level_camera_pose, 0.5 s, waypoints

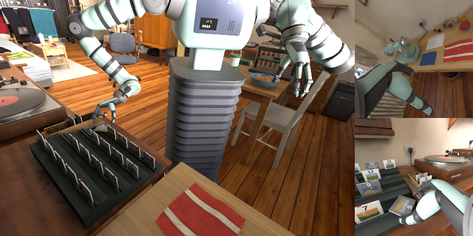R -278 419 619, 4 68 -73, -100 -3 -8, 39, tips 13 4 105, 13 75 105, 5 37 62. L 312 157 462, 0 100 0, -13 0 99, 81, tips 13 10 103, 18 -89 104, 3 -90 105. Base. Camera 1217, 4 52 85, 100 -7 0
R431605405504568427400497492039t500500500i500500500m500500500 L578539366500600500487500599081t500500500i500500500m500500500 B500500500

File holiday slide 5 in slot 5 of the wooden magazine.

R431608401501566425400493493039 L578539365500600500487500599081
